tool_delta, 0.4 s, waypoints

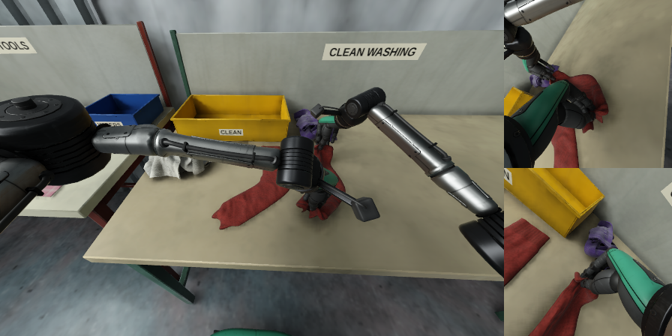R 241 353 499, -1 100 2, -5 -2 100, 0, tips 15 38 126, 22 51 126, 5 52 126, -12 47 122, -28 49 109. L 155 354 246, 3 100 2, -74 4 -67, 0, tips 16 -38 125, 22 -52 126, 4 -49 126, -13 -47 122, -28 -49 109. Base. Head 3 32. Camera 1235, -1 68 73, 100 1 0

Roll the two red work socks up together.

R509483475500500501501t502523491i497488495m500493497r500501500l500501500 L505522474500500501500t502480492i498510496m501507496r500500500l500499500 B500500500
